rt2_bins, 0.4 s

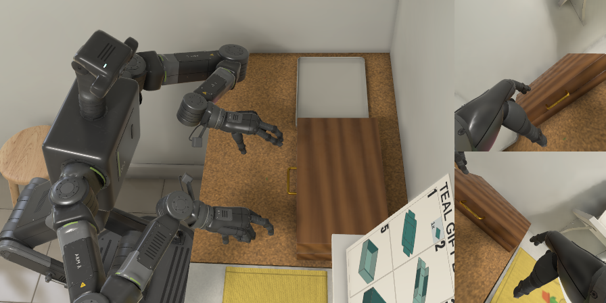R 471 -180 157, 31 3 -95, 92 24 31, 96, tips 15 -12 123, 24 106 124, 6 106 126, -10 40 66, -22 39 60. L 459 110 157, 47 5 -88, -88 -4 -47, 96, tips 15 12 123, 24 -105 125, 7 -106 126, -10 -40 66, -21 -39 59. Base. Camera 679 -944 1433, -19 61 -77, 98 19 -8

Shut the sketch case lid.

1 128 128 128 128 128 128 0 128 128 128 128 128 128 128 128 128 128 128 128 128 128 128 128 128 128 128 128 128 0 128 128 128 128 128 128 128 128 128 128 128 128 128 128 128 128 128 128
